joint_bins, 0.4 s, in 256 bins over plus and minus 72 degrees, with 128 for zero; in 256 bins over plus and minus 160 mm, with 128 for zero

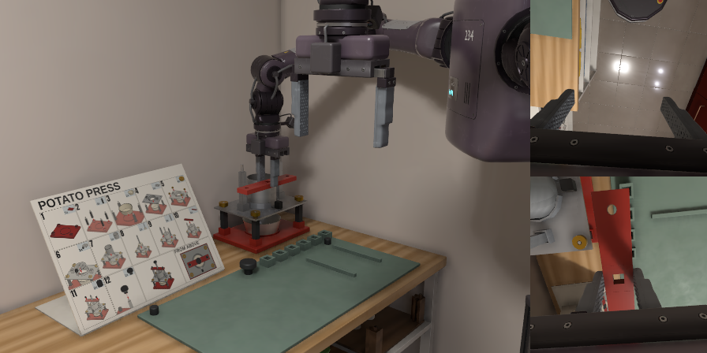R joints 102 63 -120 87 -71 6 65, 487 -414 226, 0 0 -100, -75 66 0, 35. L joints 167 51 -143 123 -82 41 -165, 377 278 482, 0 0 -100, -78 62 0, 110. Torso joints 927. Base. Camera 452 989 615, 3 -97 -26, -100 -3 -1

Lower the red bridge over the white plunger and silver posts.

145 130 125 113 112 136 108 59 128 128 128 128 128 128 128 255 128 128 128 128
